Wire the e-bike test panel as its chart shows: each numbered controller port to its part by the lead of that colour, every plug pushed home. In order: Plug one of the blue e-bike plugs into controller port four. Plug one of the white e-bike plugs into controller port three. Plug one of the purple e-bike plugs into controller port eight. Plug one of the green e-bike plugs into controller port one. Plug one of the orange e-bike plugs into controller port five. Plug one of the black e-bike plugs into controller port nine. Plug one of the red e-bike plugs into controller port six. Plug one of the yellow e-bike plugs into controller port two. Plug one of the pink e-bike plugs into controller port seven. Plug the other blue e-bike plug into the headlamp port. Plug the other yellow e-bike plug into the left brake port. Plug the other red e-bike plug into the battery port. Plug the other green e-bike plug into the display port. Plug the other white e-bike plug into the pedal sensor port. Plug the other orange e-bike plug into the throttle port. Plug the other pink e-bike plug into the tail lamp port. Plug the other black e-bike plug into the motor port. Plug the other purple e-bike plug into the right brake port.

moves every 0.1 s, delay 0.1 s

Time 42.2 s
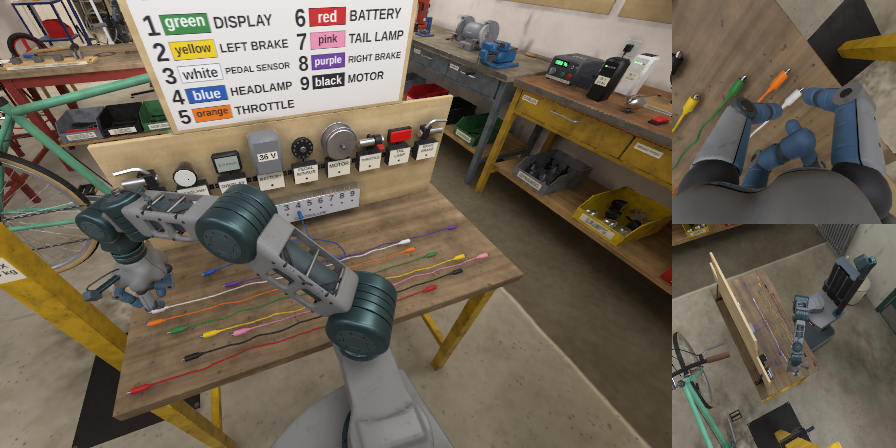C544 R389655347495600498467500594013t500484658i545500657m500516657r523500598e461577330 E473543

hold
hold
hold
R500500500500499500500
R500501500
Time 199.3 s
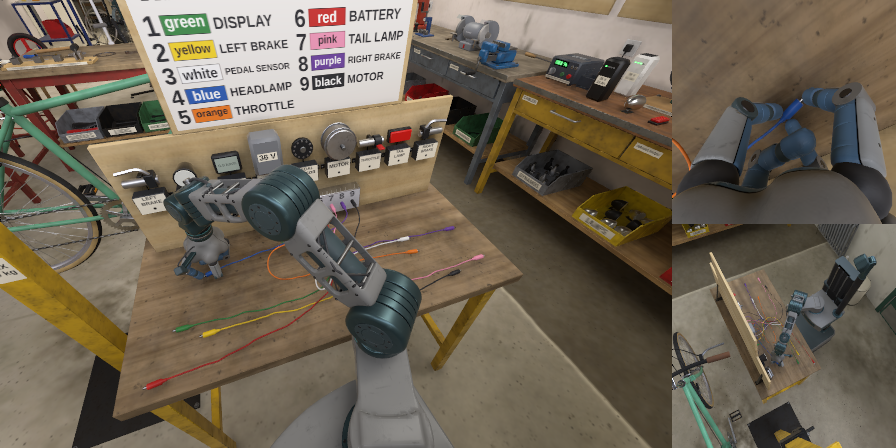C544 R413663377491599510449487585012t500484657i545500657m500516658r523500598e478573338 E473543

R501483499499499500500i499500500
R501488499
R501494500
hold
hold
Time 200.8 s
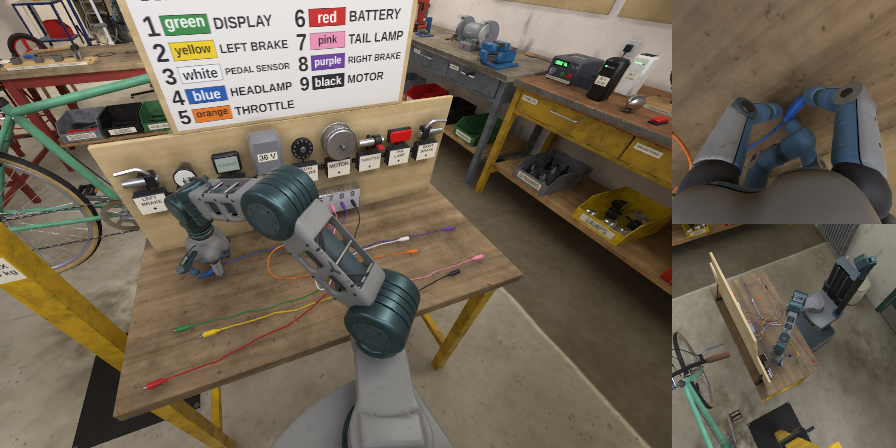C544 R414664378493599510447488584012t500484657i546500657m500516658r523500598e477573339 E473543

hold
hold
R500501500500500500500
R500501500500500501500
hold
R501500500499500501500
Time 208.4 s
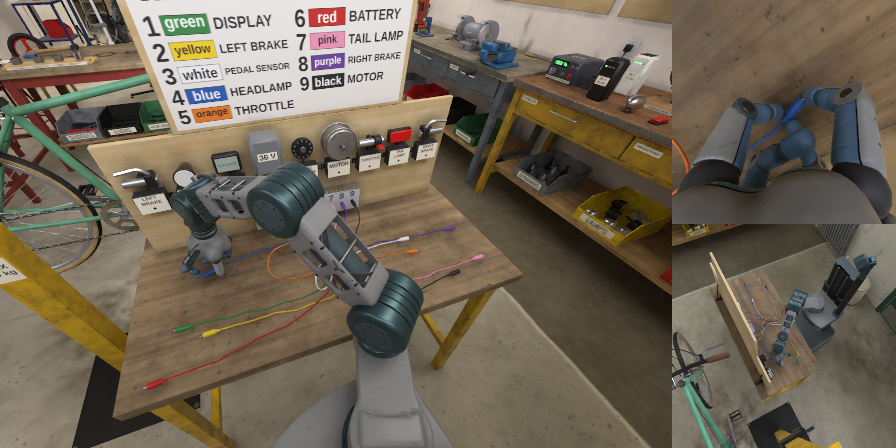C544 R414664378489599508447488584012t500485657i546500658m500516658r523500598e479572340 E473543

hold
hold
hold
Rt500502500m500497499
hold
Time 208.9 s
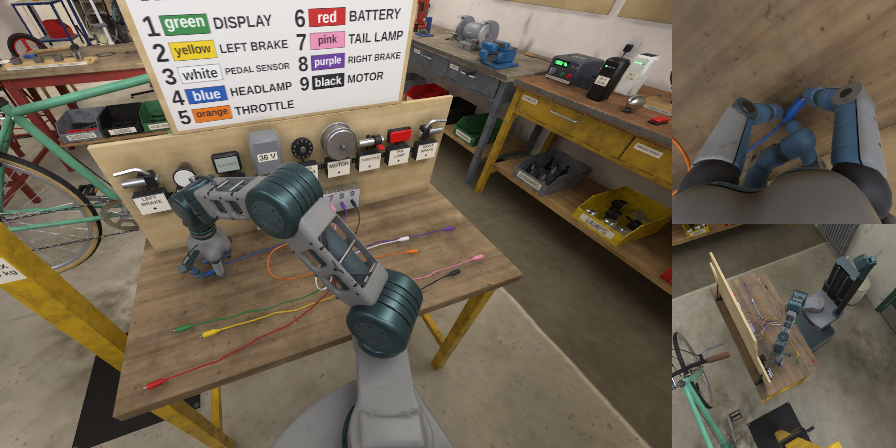C544 R414664378490599508448487584010t500486657i546500658m500515657r523500598e479572339 E473543

hold
Rt500502500m500497499
Rt500502500
Rt500502500m500497499
Rt500503499
Rt500503499
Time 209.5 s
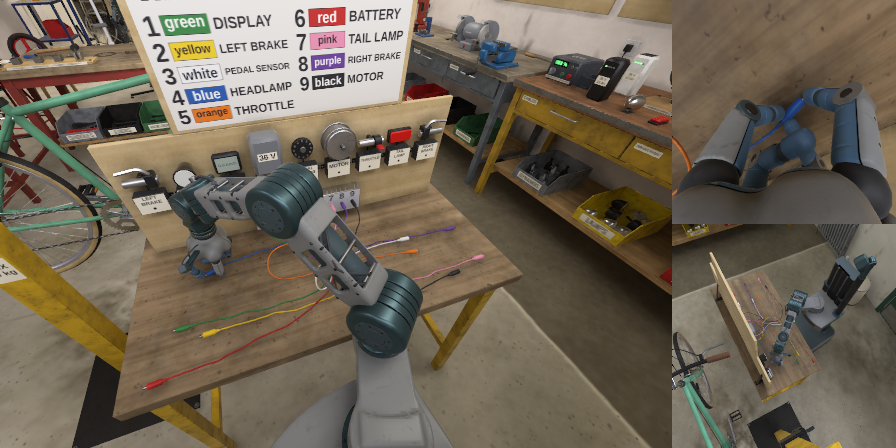C544 R414664378490599508448487584005t500488657i546500658m500513657r523500598e479572339 E473543

Rt500503499
hold
Rm500497499
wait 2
R500499500
R500497500
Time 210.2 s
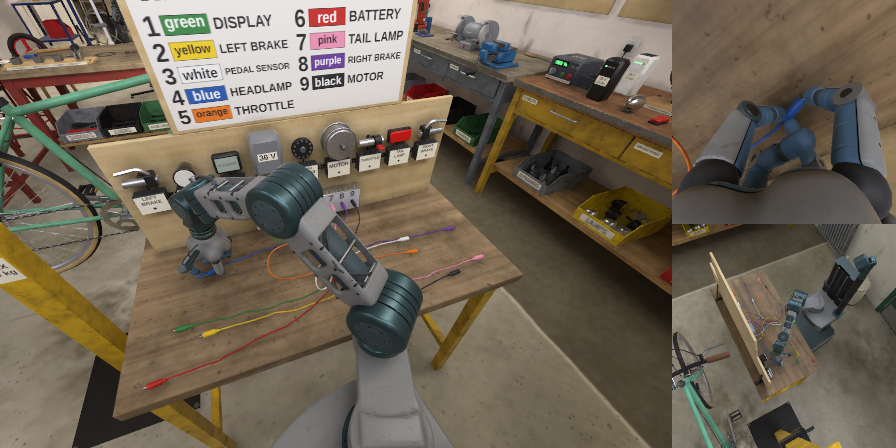C544 R414664378490599508448487584004t500490657i546500658m500512657r523500598e479572339 E473543

R500494500498499502500
R501492500497499504500
R503489501496499507500
R503488500495499508500
R503487500494499508500
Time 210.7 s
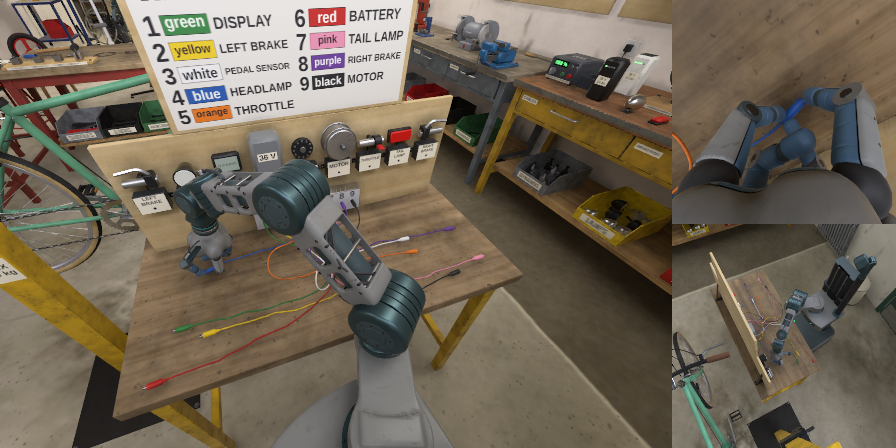C544 R414660377485599505447488584004t500490657i546500658m500512657r523500598e483571340 E473543

R503488500494499508500
R503489500495499508500
R503491500496499506500
hold
R500499500499500501500
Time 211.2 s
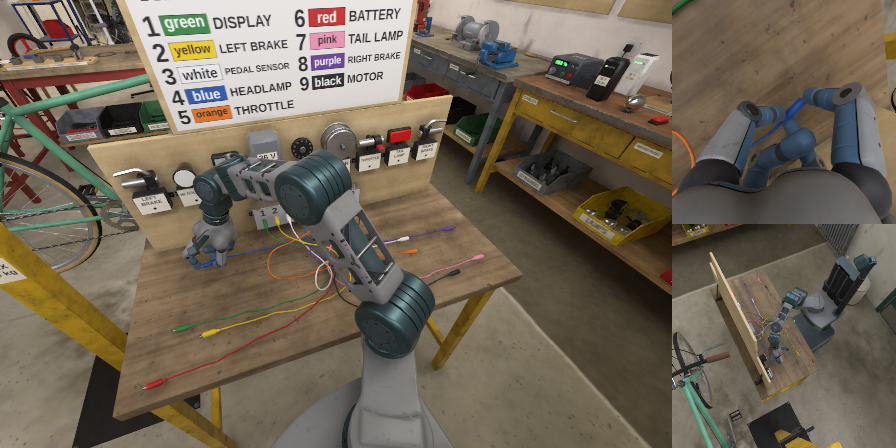C544 R415654377471596496447488584004t500490657i546500658m500512657r523500598e490569343 E473543

hold
hold
Ri492500502
hold
Ri492500502
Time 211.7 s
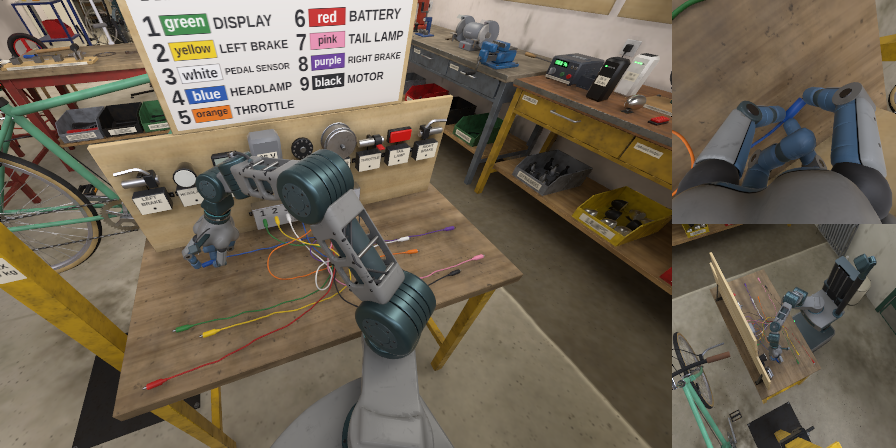C544 R415654377471595495447488584004t500490657i545500658m500512657r523500598e491569343 E473543

Ri491500501
Ri489500499
Ri487500498
Ri486500497
hold
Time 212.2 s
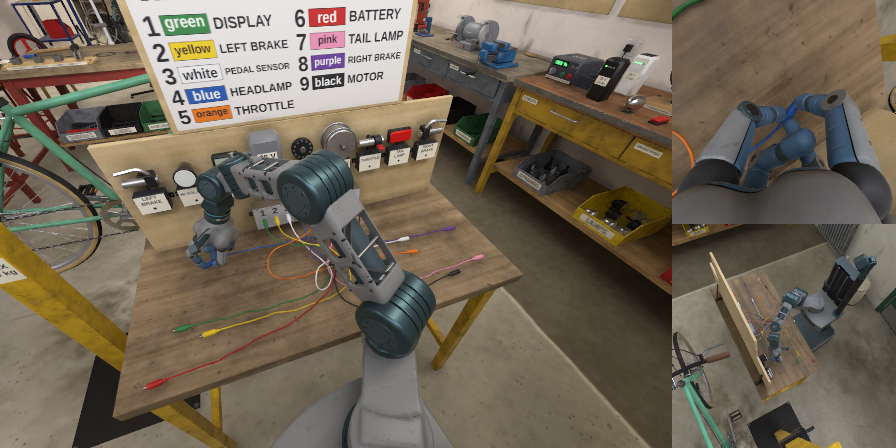C544 R415654377471595495447488584004t500490657i531500660m500512657r523500598e491569344 E473543

hold
hold
R501498500i499500500
R504490497i499500500
R509481491i498500499
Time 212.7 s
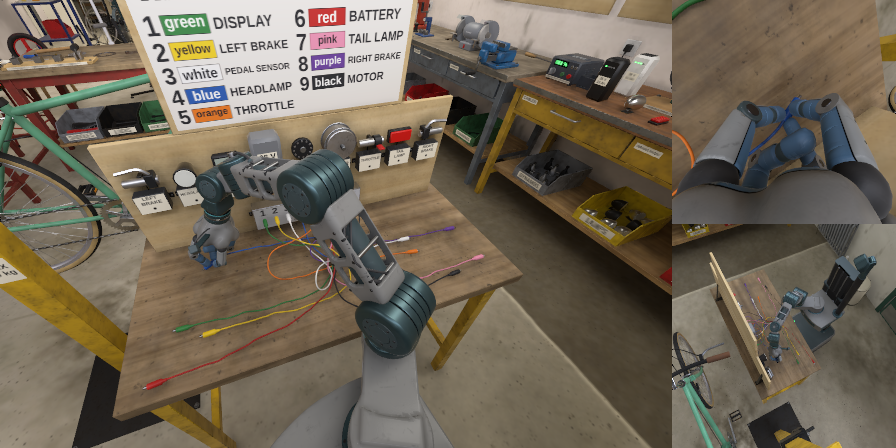C544 R415654377471595495447488584004t500490657i523500658m500512657r523500598e491568343 E473543

R514478479499502501500
R515481471497505500500i497500499
R510484479495510500500e516492489
R503487491493514500500
R499489500492517501500
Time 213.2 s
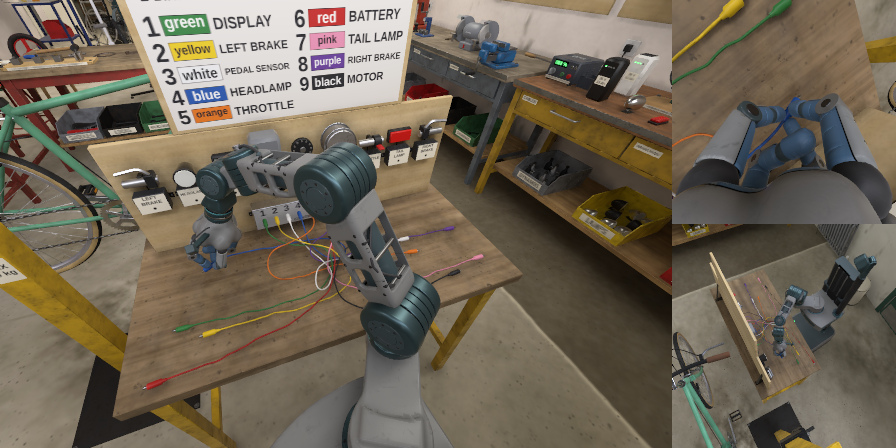C544 R421644368470595495454490588003t500490657i521500657m500512657r523500598e500562337 E473543

R498489502492517502500
R498489502492517502500
R499489502492517502500
R498489502493517503500
R498489502493517504500
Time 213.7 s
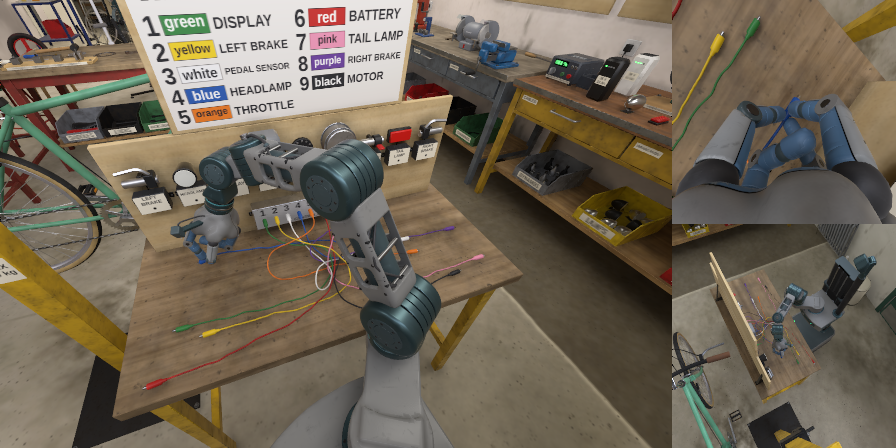C544 R420638368465593491484503599004t500490657i521500657m500512657r523500598e501561337 E473543

R499489502493517504500
R499490501494517504500
R499490501494517505500
R499490501494517505500
R499489502495518506500
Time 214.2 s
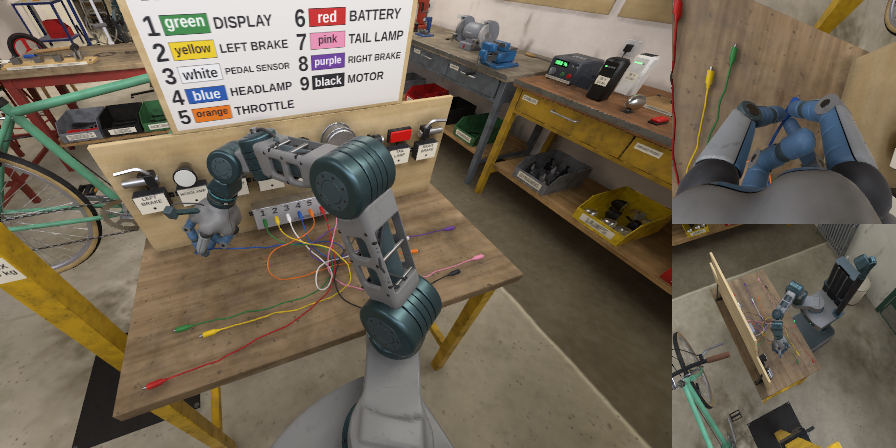C544 R419633369455589493515515598004t500490657i521500657m500512657r523500598e506559336 E473543

R499490501495518506500
R499489500496517506500
R499490501496517506500
R499490501496517506500
R499490500497517506500
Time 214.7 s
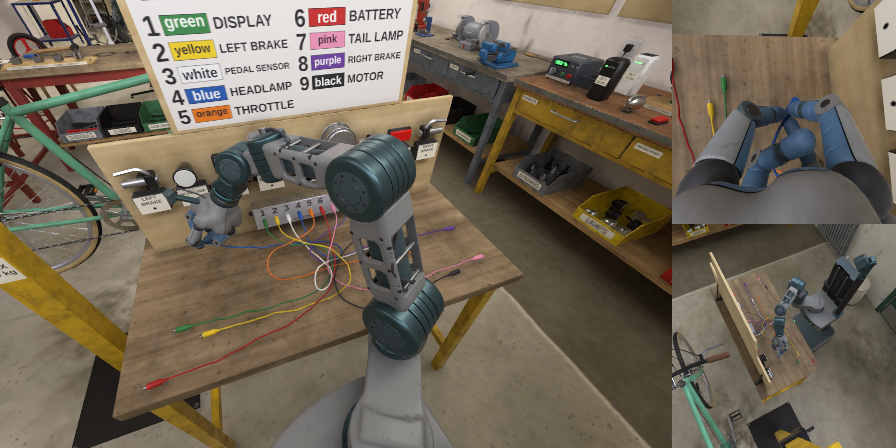C544 R418627369445583502543526587004t500490657i521500657m500512657r523500598e511556331 E473543

R499490500498518507500
R499490500498518507500
R499489501498517507500
R498490500498517507500
R498490499498518506500
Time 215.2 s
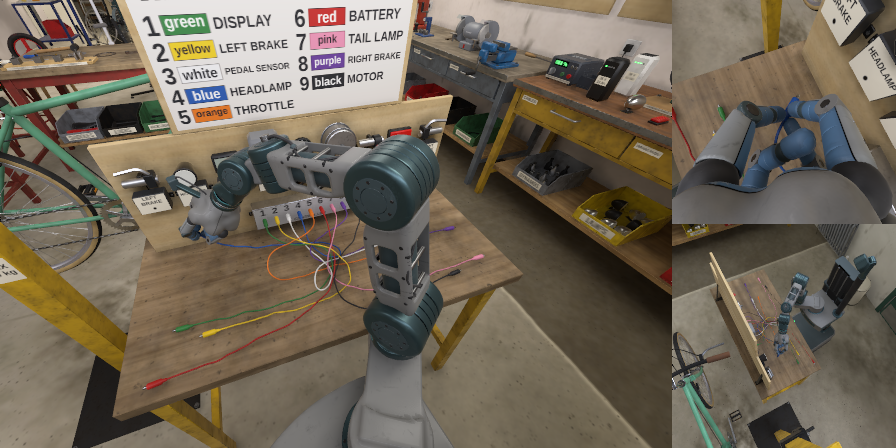C544 R417621370438577516564537568003t500490657i521500657m500512657r523500598e517553324 E473543

R498490499499518506500
R497491500500518507500
R498491500500517507500
R497491501500517507500
R496493505500516507500
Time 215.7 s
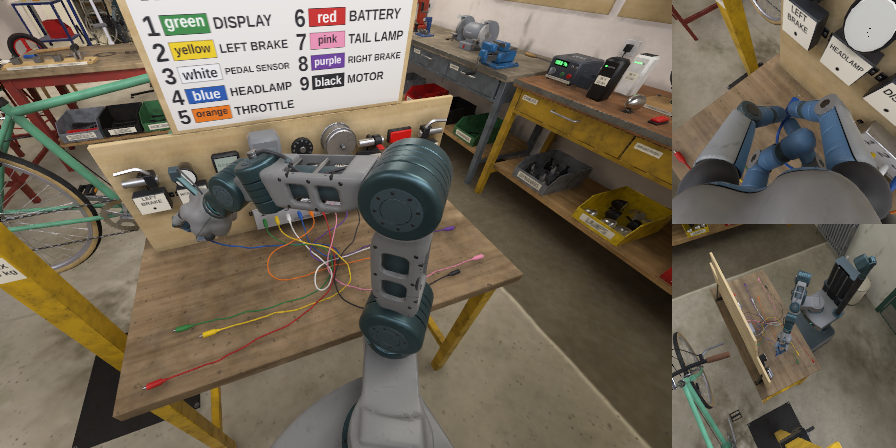C544 R416616371437569535576547544003t500490657i520500657m500512657r523500598e520552319 E473543

R493500514500513508500
R491506522499509508500
R491511526498505507500
R492512526498502507500
R493511525498500506500e491507515
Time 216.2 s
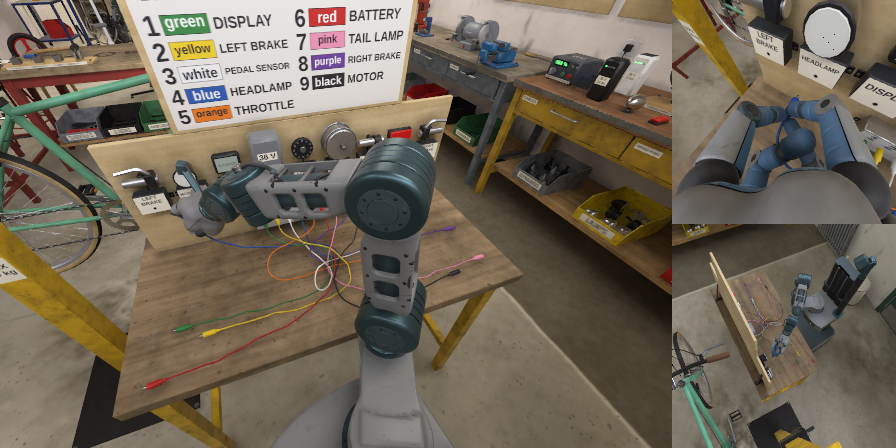C544 R412617379437562547577559527003t500490657i520500657m500512657r523500598e515552320 E473543

R494509521498499505500
R497505512
hold
R500500500
hold
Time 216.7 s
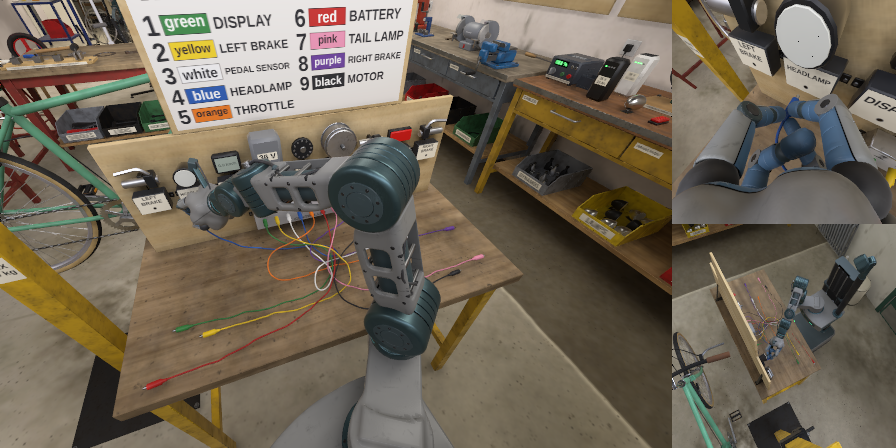C544 R410621387432558545572564525003t500490657i520500657m500512657r523500598e512555325 E473543

hold
hold
R500500500500501500500
R499500502501502500500
R498500502501502501500
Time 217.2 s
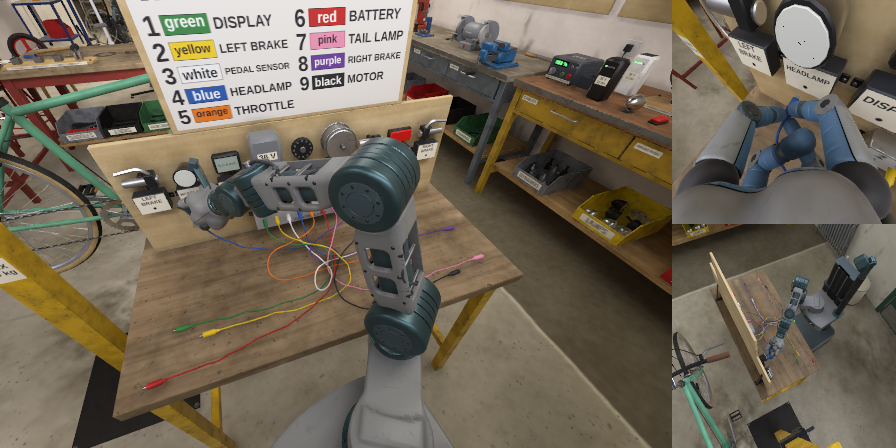C544 R410621388433558545572564525003t500490657i520500657m500512657r523500598e511555325 E473543

R498500503501503501500
R498500504501503500500
R497499504501503500500
R498499504501503500500
R499500504501502500500
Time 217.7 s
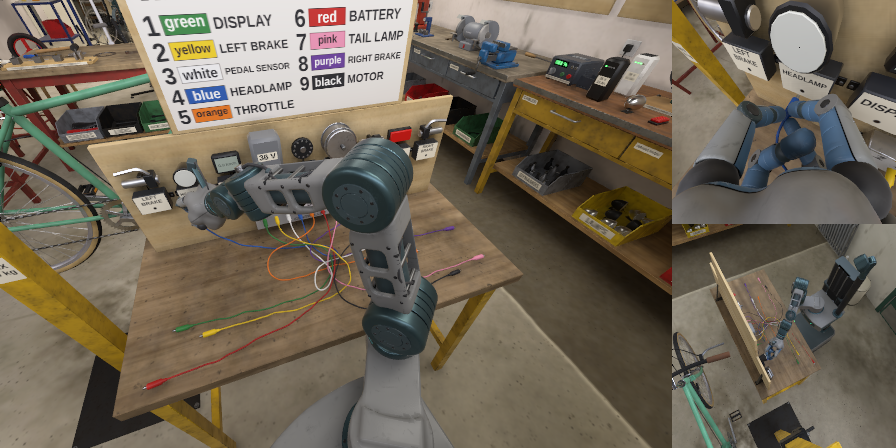C544 R409621389434557549573564523003t500490657i520500657m500512657r523500598e509555325 E473543

R498500503501501500500
R498500504
R499500503
R500500502
hold
